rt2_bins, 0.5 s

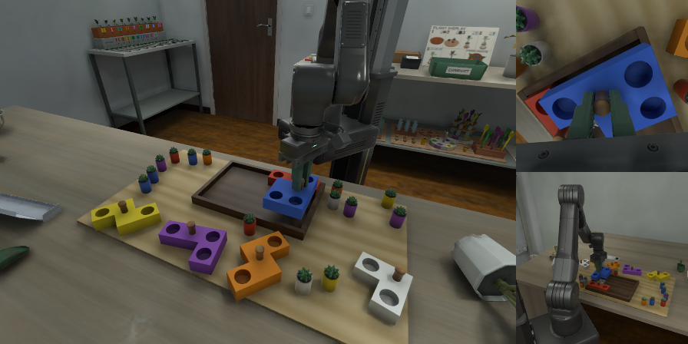R 390 319 102, 0 0 -100, 97 24 0, 16. Base. Camera 715 707 454, -40 -74 -54, -88 48 0

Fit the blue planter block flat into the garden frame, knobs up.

0 128 128 110 128 128 128 255 128 128 128
